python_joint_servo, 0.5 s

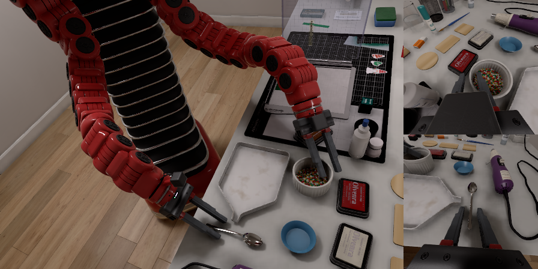R joints -33 14 19 12 -120 19 -45, 767 46 14, 54 54 -64, 71 -70 0, 30. L joints 6 12 16 18 45 -22 -22, 760 343 34, 75 -7 -66, -9 -100 0, 28. Torso joints 604. Camera 1073 23 646, -68 10 -72, 34 92 -19
right.servo_j([-0.580, 0.251, 0.337, 0.208, -2.089, 0.338, -0.784])
right.gripper.move(0.030)
left.servo_j([0.103, 0.207, 0.284, 0.316, 0.788, -0.377, -0.382])
left.gripper.move(0.028)
torso.move(0.604)

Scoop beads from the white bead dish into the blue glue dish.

right.servo_j([-0.581, 0.253, 0.336, 0.206, -2.091, 0.338, -0.789])
right.gripper.move(0.000)
left.servo_j([0.103, 0.208, 0.283, 0.315, 0.788, -0.377, -0.383])
left.gripper.move(0.000)
